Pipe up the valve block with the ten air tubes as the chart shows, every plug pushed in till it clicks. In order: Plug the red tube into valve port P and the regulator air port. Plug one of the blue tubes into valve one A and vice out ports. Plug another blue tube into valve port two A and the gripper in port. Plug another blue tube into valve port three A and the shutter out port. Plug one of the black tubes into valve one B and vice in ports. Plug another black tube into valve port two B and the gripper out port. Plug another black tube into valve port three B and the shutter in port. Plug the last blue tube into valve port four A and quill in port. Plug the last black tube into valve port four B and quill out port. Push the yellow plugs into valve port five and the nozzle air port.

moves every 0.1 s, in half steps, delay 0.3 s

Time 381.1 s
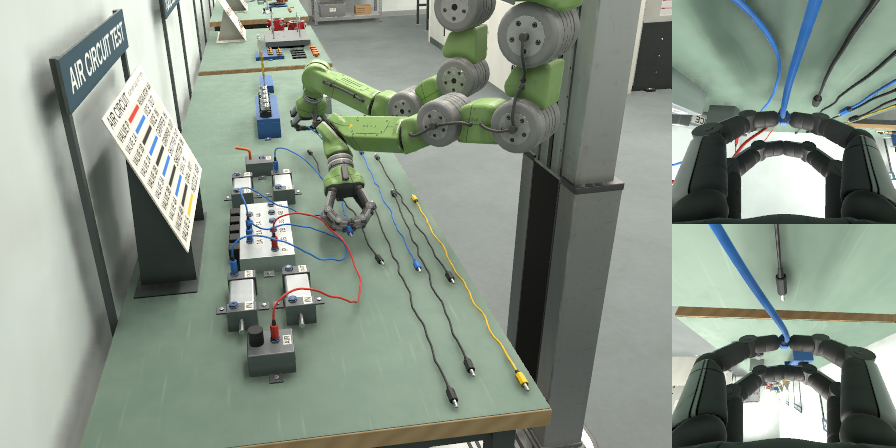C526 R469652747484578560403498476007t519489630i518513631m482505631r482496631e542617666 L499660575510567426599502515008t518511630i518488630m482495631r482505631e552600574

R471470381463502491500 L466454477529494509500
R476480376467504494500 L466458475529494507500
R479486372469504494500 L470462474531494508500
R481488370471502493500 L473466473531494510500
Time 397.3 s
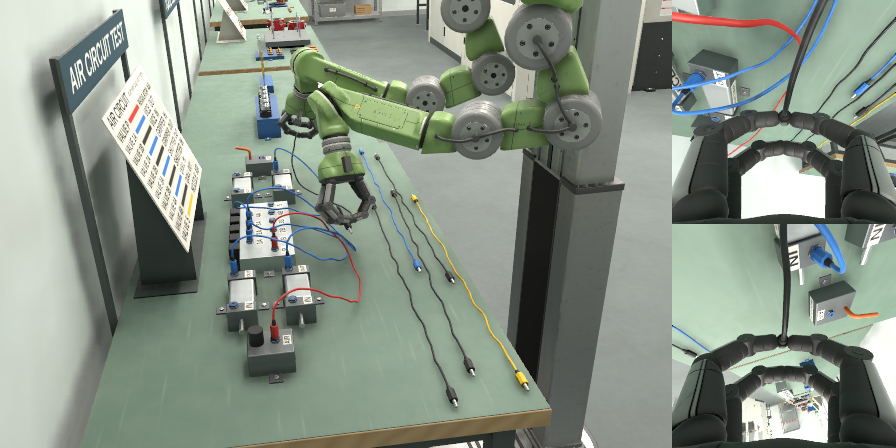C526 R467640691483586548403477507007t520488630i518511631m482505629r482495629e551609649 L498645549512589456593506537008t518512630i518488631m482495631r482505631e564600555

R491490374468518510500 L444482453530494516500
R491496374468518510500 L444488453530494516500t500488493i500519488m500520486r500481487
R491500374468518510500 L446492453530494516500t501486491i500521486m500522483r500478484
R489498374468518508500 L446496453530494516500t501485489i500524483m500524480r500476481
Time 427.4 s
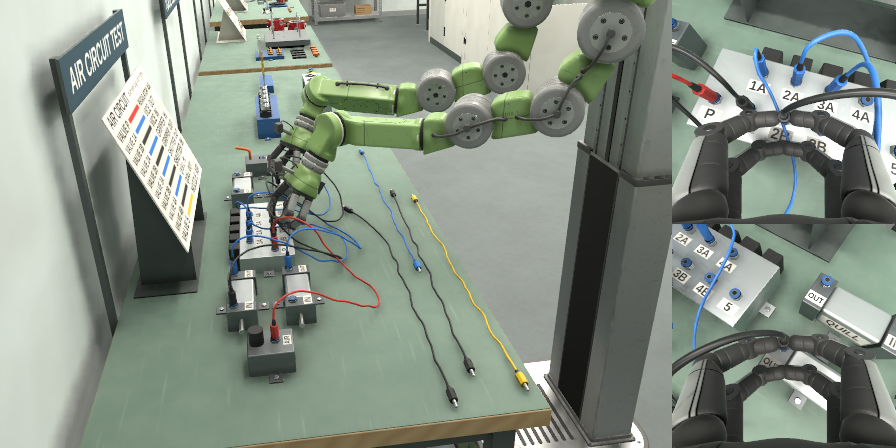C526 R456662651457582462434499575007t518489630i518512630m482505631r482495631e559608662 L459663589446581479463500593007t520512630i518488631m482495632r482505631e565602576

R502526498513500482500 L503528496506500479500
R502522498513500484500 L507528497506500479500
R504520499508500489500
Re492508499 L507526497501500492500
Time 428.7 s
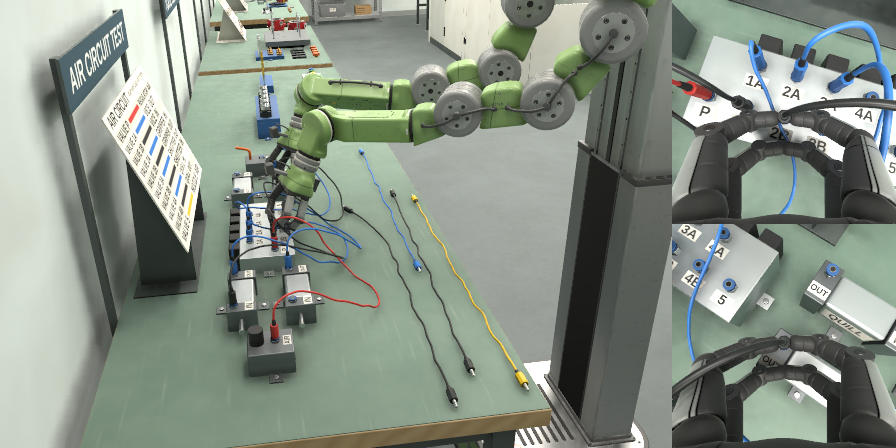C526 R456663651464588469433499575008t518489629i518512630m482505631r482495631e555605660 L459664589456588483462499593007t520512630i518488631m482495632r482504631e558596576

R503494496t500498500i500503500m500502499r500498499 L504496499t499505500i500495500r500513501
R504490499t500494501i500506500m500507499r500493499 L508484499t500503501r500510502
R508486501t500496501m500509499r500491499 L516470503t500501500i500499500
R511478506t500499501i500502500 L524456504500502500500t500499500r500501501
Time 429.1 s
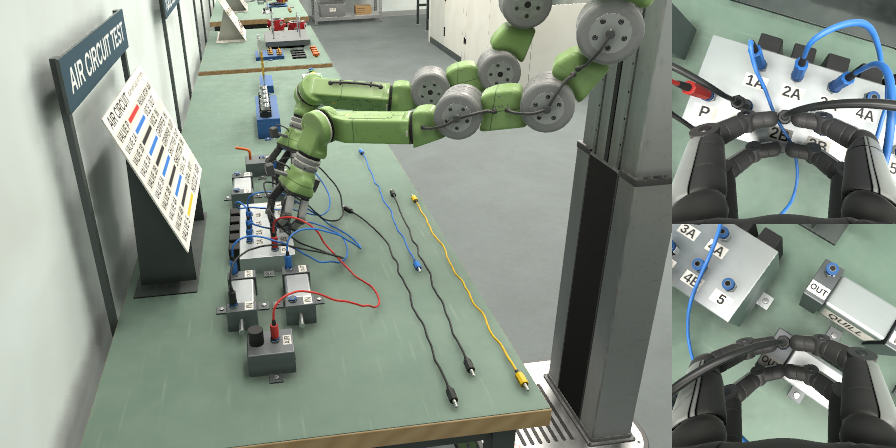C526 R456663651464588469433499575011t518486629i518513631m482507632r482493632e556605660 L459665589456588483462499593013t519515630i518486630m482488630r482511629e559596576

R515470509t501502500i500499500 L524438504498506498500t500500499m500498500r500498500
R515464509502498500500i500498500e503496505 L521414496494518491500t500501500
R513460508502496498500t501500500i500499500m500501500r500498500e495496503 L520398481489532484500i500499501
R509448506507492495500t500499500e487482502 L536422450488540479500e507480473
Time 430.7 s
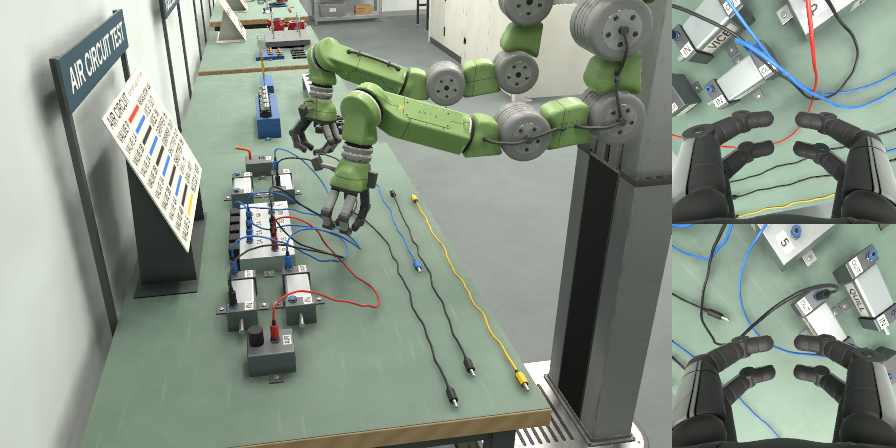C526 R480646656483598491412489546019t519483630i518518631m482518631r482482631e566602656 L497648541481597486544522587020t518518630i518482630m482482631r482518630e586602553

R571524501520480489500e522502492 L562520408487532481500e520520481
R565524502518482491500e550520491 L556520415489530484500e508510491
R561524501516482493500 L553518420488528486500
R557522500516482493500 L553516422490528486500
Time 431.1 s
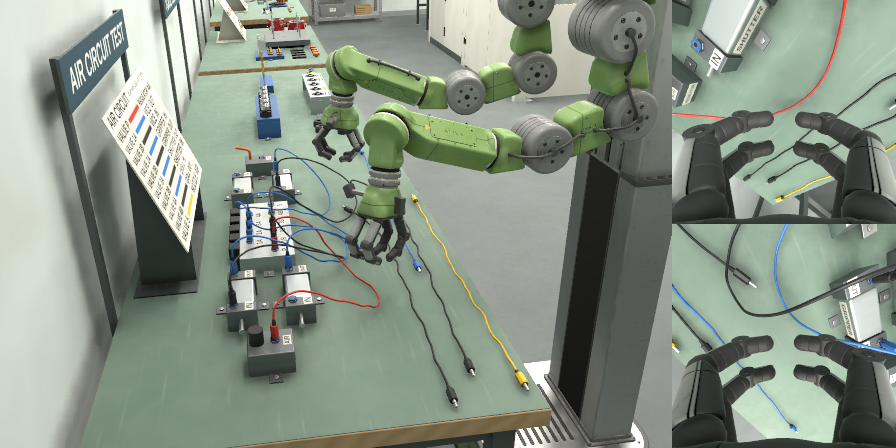C526 R494650657489599503406489531019t519483630i518518631m482518631r482482631e577607653 L511652521488598482567522571020t518518630i518482630m482482631r482518630e593606548

R555520500516484493500 L551518424490528486500
R555524500516484493500 L551518424490528486500
R553524500516484493500 L551518424488528486500
R553524500516484493500 L551518424488528486500
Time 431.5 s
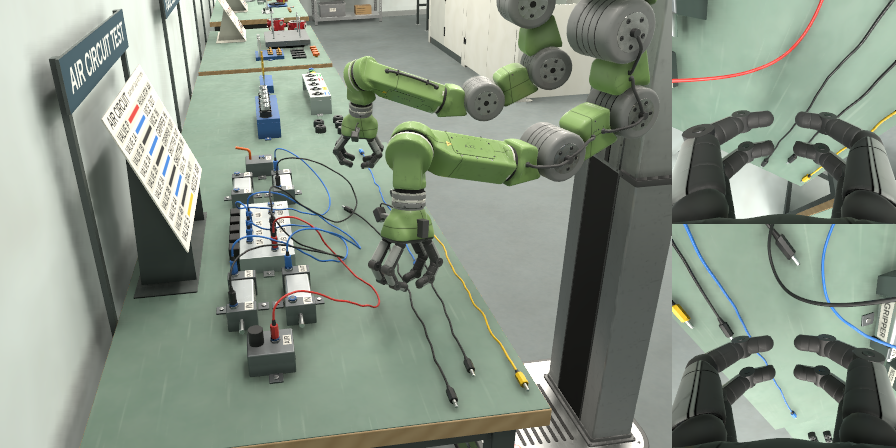C526 R507655658493599515402491516019t519483630i518518631m482518631r482482631e588612652 L523656503494597477583518553020t518518630i518482630m482482631r482518630e598609545

R553522502516486493500 L550518426488528486500
R551520501516486493500 L550516426490528486500
R547520500513486494500 L550516428490528488500
R535514500509490496500 L541514442490522490500
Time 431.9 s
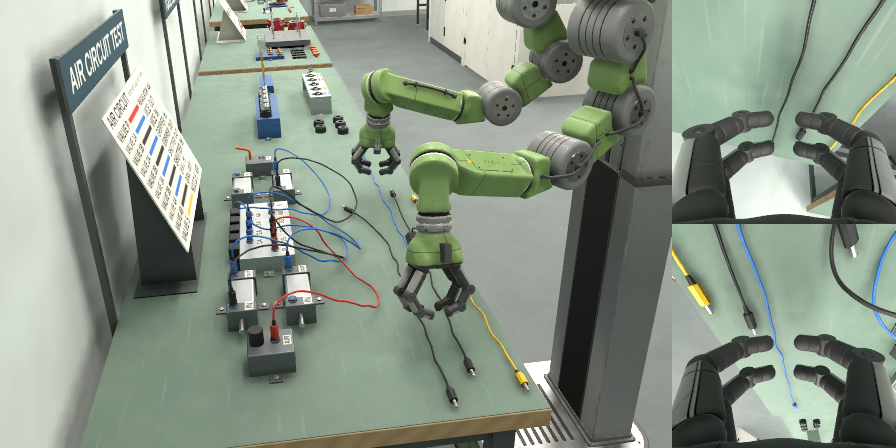C526 R519660658495597526400494503019t519483630i518518631m482518631r482482631e598615651 L534660486499596471594511533020t518518630i518482630m482482631r482518630e601613542

R520508502507494497500 L528508458493516493500
R510504502 L514502480497508495500
L505500495
L502500502498500500500
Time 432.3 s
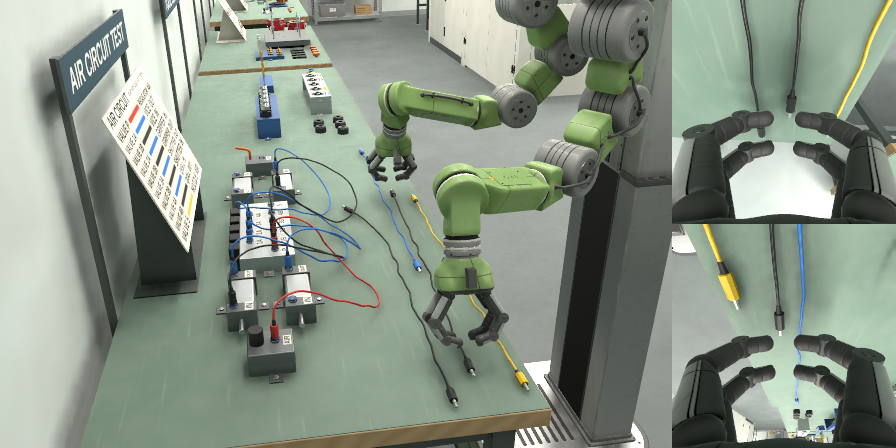C526 R530664658496593536400499492019t519483630i518518631m482518631r482482631e606617652 L546665469502593464599502511020t518518630i518482630m482482631r482518630e603616540

hold
hold
hold
hold
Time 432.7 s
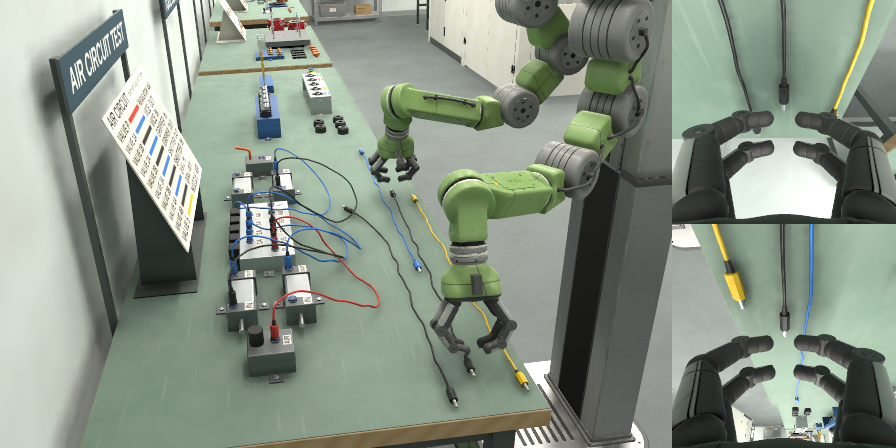C526 R531665658496593537400500490019t519483630i518518631m482518631r482482631e607617653 L547665466503593463600500507020t518518630i518482630m482482631r482518630e603616539

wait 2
R499500504 L499498504
hold
R502500502
hold
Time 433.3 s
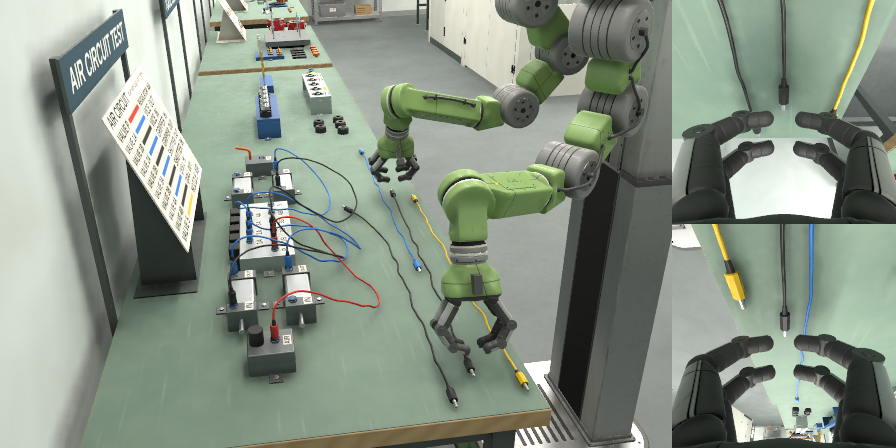C526 R531665658496593537400500490019t519483630i518518631m482518631r482482631e607617653 L547665466503593463600500507020t518518630i518482630m482482631r482518630e603616540

hold
R502502500506500499500 L502500502494500501500
R502504500514500501500 L502502502486500499500
R502506498522500502500 L501506504476500498500
R502508498530502503500 L501508506470500498500
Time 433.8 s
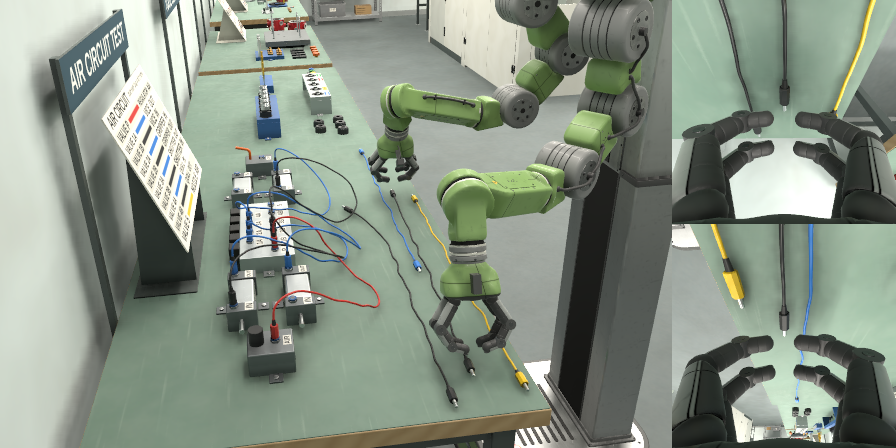C526 R530665659496593537400500490019t519483630i518518631m482518631r482482631e607617652 L547665466503593463600500507020t518518630i518482630m482482631r482518630e603616540

R501510496534502502500 L501508508466500498500
R501510496534500502500 L501508508464498497500
R501510496534500504500 L501510506464498499500
R503510496534500504500 L501510506465500500500
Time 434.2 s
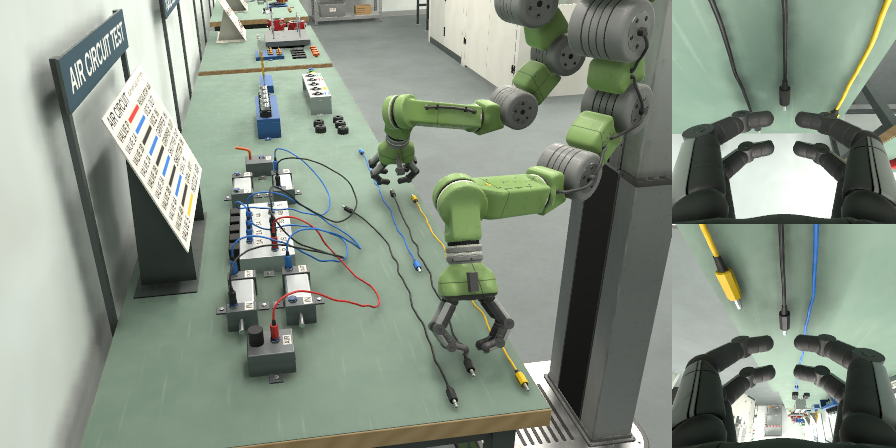C526 R530666659496586551400500491019t519483630i518518631m482518631r482482631e606618652 L547666466504586449600500507020t518518630i518482630m482482631r482518630e606619544

R503514496532500504500 L501512508466500498500
R502516498530502502500 L501516508470500498500
R500518498520500502500 L501518506480500500500
R500520498508500501500t500503500i500497500m500497500r500503500 L502518502490500500500t500497500i500502500m500503500r500497500
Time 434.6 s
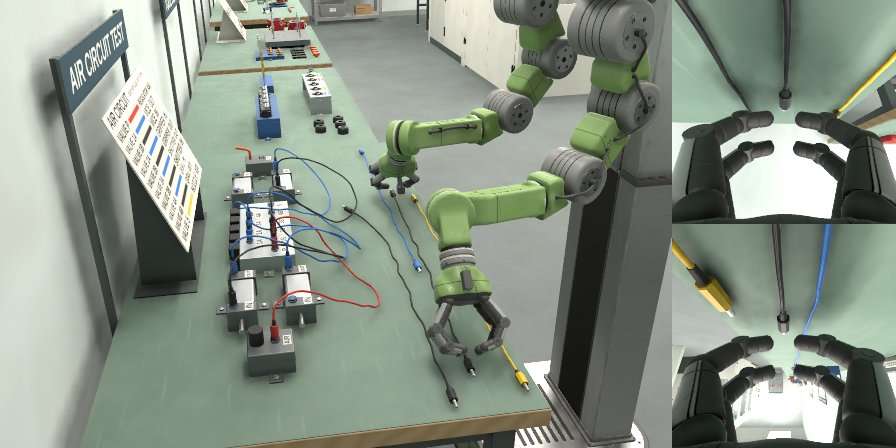C526 R530668658494569572400500492019t519483630i518518631m482518631r482482631e602620649 L547668467506570428600500508020t518518630i518482630m482482631r482518630e611623549

R502518500t500505500i500495500m500495500r500505500 L502516500t500495500i500505500m500505500r500495500
R502510502i500495500m500495500r500505500 L504512503m500505500r500495500
R502504500t500503500i500495500m500495500r500505500 Lt500497500i500505500m500505500r500495500
Rt500503500i500495500m500495500r500505500 Lt500497500i500505500m500505500r500495500
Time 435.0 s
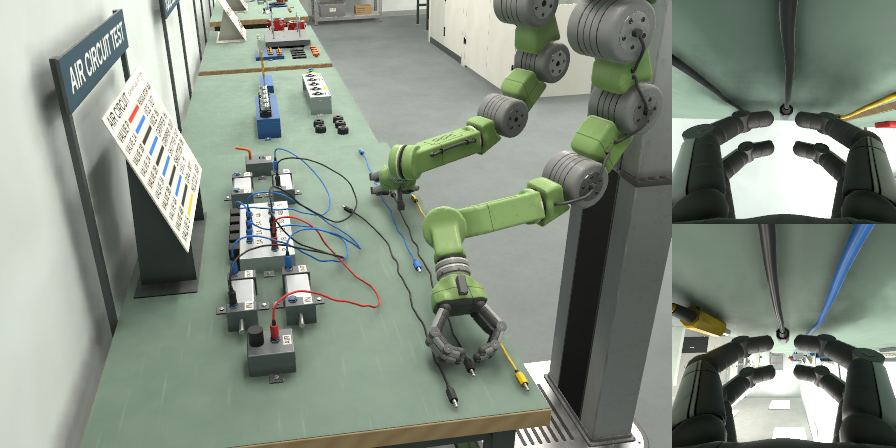C526 R530672658494557582400500492018t519483630i518517631m482517630r482483631e599621646 L547671468507558418600500508020t518518630i518482630m482482631r482518630e612626551

Rt500498500i500499500m500495500r500505500 Lt500499500i500500501m500505500r500495500
R504504503m500495500r500505500 Lt500502500i500499500m500505500r500495500
Ri500500499m500495500r500505500 Lm500505500r500495500
Rm500495500r500505500 Lt500499499i500501499m500501499r500499499
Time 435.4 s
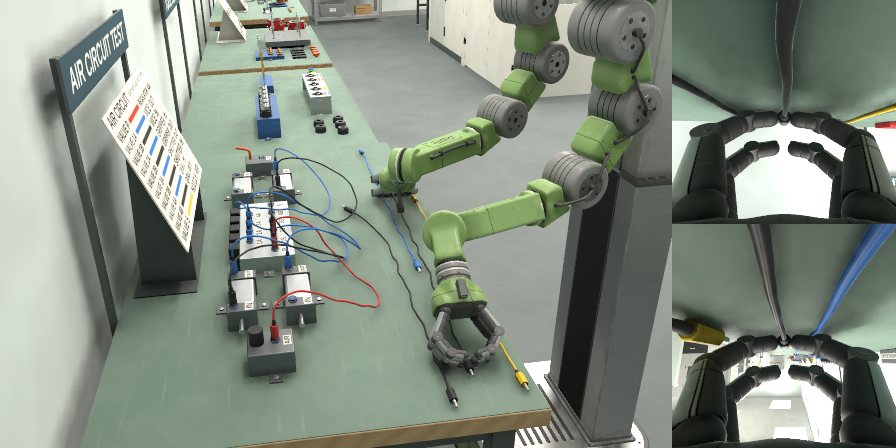C526 R530673658494558582400500493011t519488631i518514631m482511631r482489631e598621646 L547673468507557418600501508011t518513631i518487631m482489631r482512631e612626551

Rm500495500r500506500 L502502500t500492496i500512494m500510493r500490493
Rm500494499r500506499 Lt500485491i500521486m500519484r500481485
Rt500504499i500495498m500493495r500507495 Lt500482488i500526481m500524480r500476480
R504502501t500512494i500484491m500482486r500518486 Lr500478482
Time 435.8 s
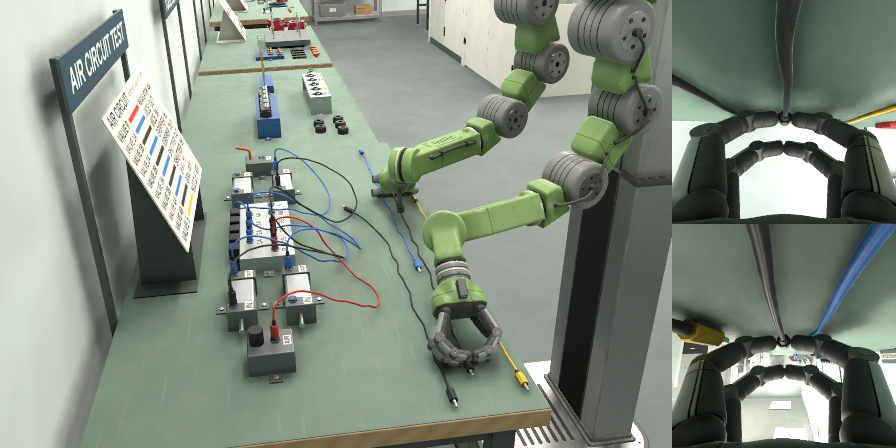C526 R530673658494558581400500493013t519486630i518514631m482507631r482494632e598621646 L547673468507557418600501508012t518514630i518487630m482493631r482507631e612626551

R504494501t500518489i500475483m500474477r500526477 L502494502t500482488i500527481m500524481r500477482
R502486498t500517489i500473481m500472476r500528475 L502486502
R502482498t500515490i500475483m500474479r500526478 L502480502t500484489i500526482m500522483r500478484
R502480500t500512492i500480487m500479484r500522484 L504478503t501487492i500521487m500517488r500483489
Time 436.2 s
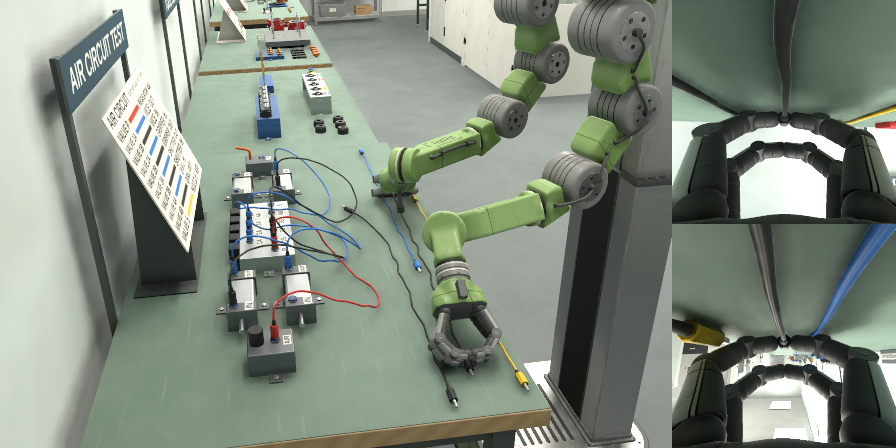C526 R530673658494558581400500493008t519489629i518513630m482505631r482495632e598622646 L547673468507557418600500508008t518512629i518488630m482495628r482505628e612626551

R502484500t499508495i500485491m500484489r500516489 L504484503t501491495i500516491m500512493r500488493
R502490500t499507496i500487493m500485491r500515491 L502490502t501492495i500514492m500511493r500490494
R502496500 L500494502
Rr500515490 Lm500511493
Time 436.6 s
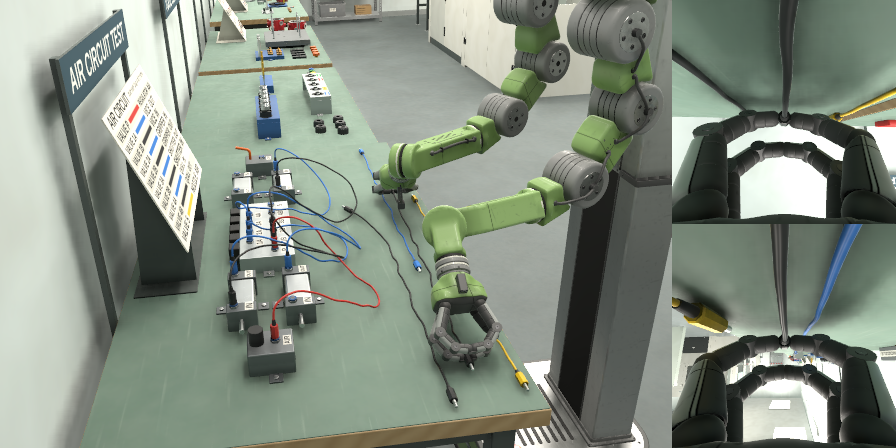C526 R530670658494558581400500492007t519489629i518513630m482505631r482495631e599621647 L547670468507557418600500508008t518512630i518488630m482495629r482505629e613626551

hold
hold
R502490498 L501490504
R499478496498500502500 L499478506502500500500
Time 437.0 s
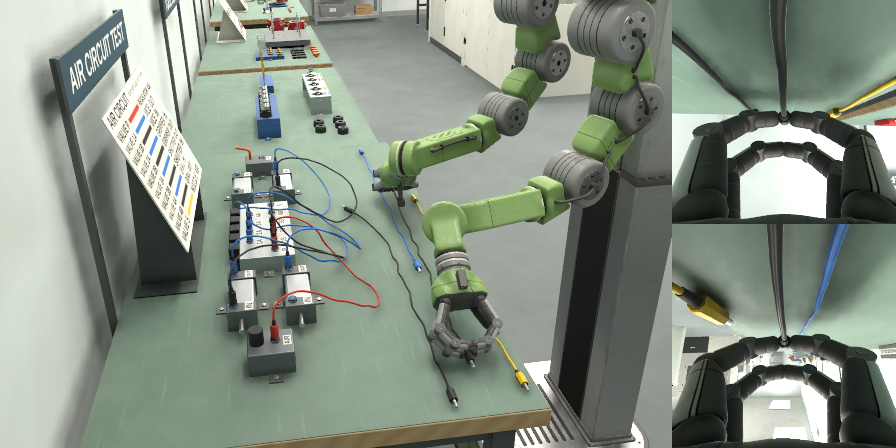C526 R530668657494558581400500492008t518489630i518513630m482505631r482495631e599620647 L547668468507557418600500508008t519512630i518488631m482495629r482505629e613626551

R487462492487506506500 L486462508513496505500
R476448489476512510500 L475448505525492509500
R468438488467516514500e478476496 L463438503532490512500t499491495i500515491m500512492r500488493
R463438489465518514500e476474498 L459436503536488513500t499489494i500518489m500515490r500485491e441470467
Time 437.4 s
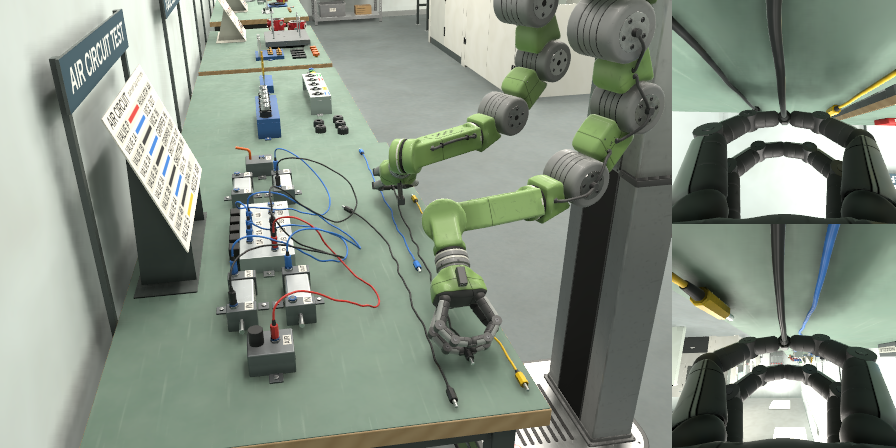C526 R530666657494558581400500492008t518489630i518513630m482505631r482495631e599620647 L546666469507558419600500508008t519512630i518488631m482495629r482505629e613625551

R469450492472514511500e478470498 L467448502530492512500t500487492i500520486m500517488r500483488e449480468
R481466494480510509500e486474499 L477464502523494508500t500485490i500523484m500520485r500481486e466484477
R492482497489506506500e494490501 L491480502t500486491i500522485m500519486e480484486
R500494500 Lt500488492i500520487m500516488r500484489
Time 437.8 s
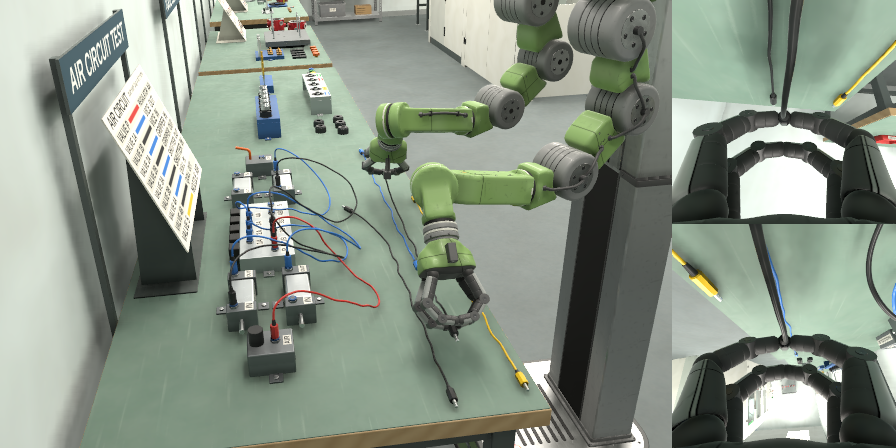C526 R523655654496574567401490504008t518489630i518513630m482505631r482495631e595614646 L539655470506574433599506516008t518512630i518488631m482495629r482505629e603619546

R504498503500500500500 L504498501502500500500t500492495i500514491m500511493r500489493
Li500514492r500489494
Ri499487493
Ri499487493
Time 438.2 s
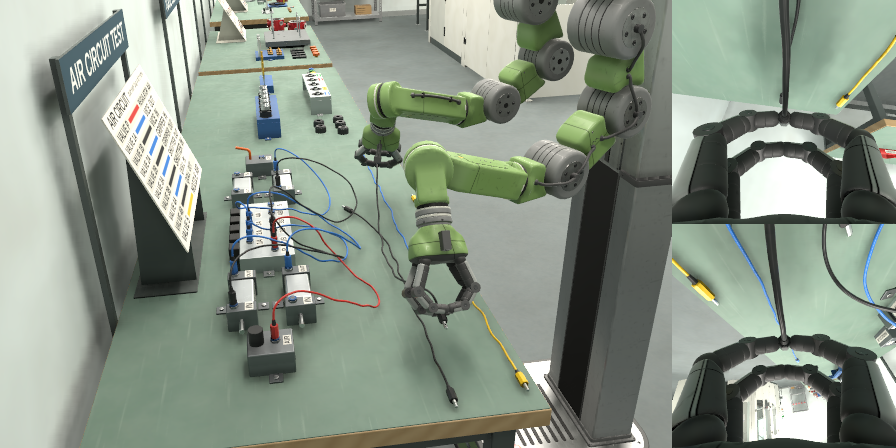C526 R520650652496580559401487510008t518489630i518513630m482505631r482495631e593611646 L536651471505581441598508519007t518512630i518488630m482495629r482505629e599617543

Ri499487492 B502498500
Ri499487492 B508491500
Ri498487492 B517481500
Ri498487493 B523475500
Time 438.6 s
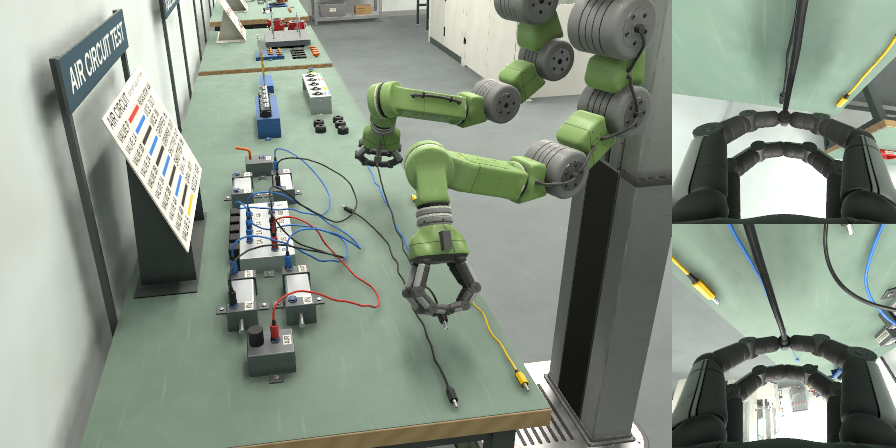C526 R521650652496580560401487510008t518489630i518513630m482505631r482495631e593611646 L536650470505581442598508519008t518512630i518488631m482495629r482505629e599617543

Ri498487493 B522477500
Ri498487492 B514487500
Ri498487492
Ri498487492
